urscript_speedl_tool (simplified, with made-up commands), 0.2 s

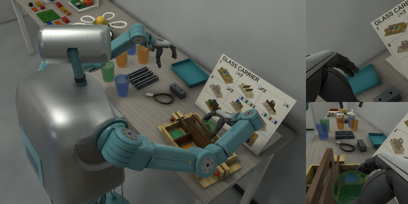R 252 985 850, -59 80 -7, -9 2 100, 89, tips 15 -5 125, 22 99 125, 4 99 125. L 75 856 1166, 24 97 -8, -77 14 -62, 79, tips 15 0 124, 21 -93 126, 4 -93 126. Base. Camera 1086, 1 70 72, 100 -1 0

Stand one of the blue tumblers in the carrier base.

right: speedl(in_tool([0.012, 0.000, -0.015, 0.00, 0.00, 0.00]), a=5)
right: rq_move(18)
right: set_thumb([0.000, 0.000, 0.000])
right: set_index([0.000, 0.000, 0.000])
right: set_middle([0.000, 0.000, 0.000])
left: speedl(in_tool([0.000, 0.000, 0.000, 0.00, 0.00, 0.00]), a=5)
left: rq_move(46)
left: set_thumb([0.000, 0.000, 0.000])
left: set_index([0.000, 0.000, 0.000])
left: set_middle([0.000, 0.000, 0.000])
set_base([0.000, 0.000, 0.00])
